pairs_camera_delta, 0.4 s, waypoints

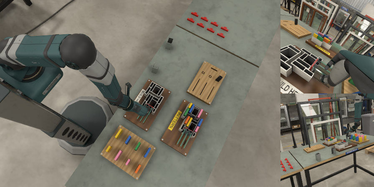R 11 91 1041, 10 14 98, 84 51 -16, 10, tips 15 29 124, 15 65 125, 6 44 71. Base. Camera 1960, 2 -33 -94

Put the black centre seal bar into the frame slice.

position x=+3 y=-16 z=+7 rotation rx=+1.4 ry=+0.7 rz=-0.3 grip=-1 thumb thumb_x=+0 thumb_y=+0 thumb_z=+0 index index_x=+0 index_y=+0 index_z=+0 middle middle_x=+0 middle_y=+0 middle_z=+3 | base forward=+0 left=+0 turn_left=+0.0
